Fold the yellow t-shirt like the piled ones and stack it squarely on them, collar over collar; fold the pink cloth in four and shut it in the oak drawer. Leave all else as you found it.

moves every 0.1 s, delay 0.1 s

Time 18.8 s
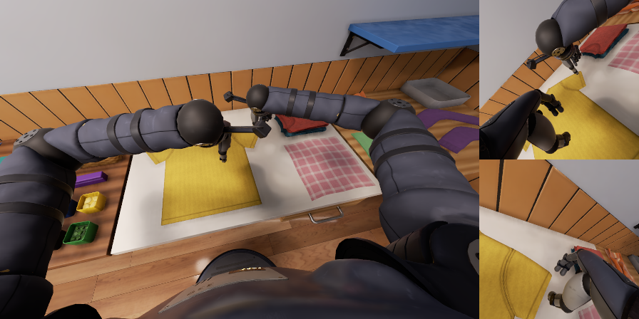C553 R516616383500600500531500595040t515519624i524574625m506574625r490540566l478539560e583562327 L490595326500600500495500400040t515481624i523426625m506426625r490460566l479461559e410564302 E489553

R498509500e498501501 L522527483500504500500e516513504
R498508500 L521526484500503499500e517514503
R499508500500501500500 L520526486500503499500
R499509499 L519526487500504500500
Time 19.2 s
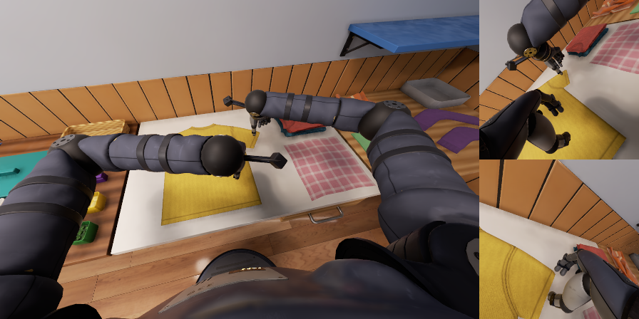C553 R515620382500600500532500595040t515519624i524574625m506574625r490540566l479539560e582564327 L499607319500600500490500401040t515481624i523426625m506426625r490460566l479461559e417570304 E489553

R499507500 L517525488500503500500
R499507500 L516525489500503500500
R499506500 L514523491500503500500
R499506499500501500500 L513521492
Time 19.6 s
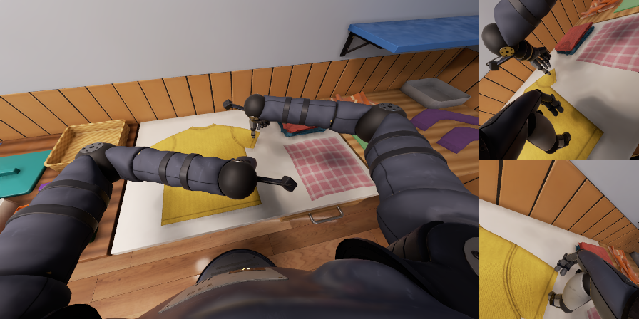C553 R515623382500600500532500595040t515519624i524574625m506574625r490540566l479539560e581565327 L506618314500600500485500401040t515481624i523426625m506426625r490460566l479461559e423577304 E489553

R500505500 L511519493500502500500
R500504500 L510516494500502500500
R499502500 L506510496e505503500
L502504498
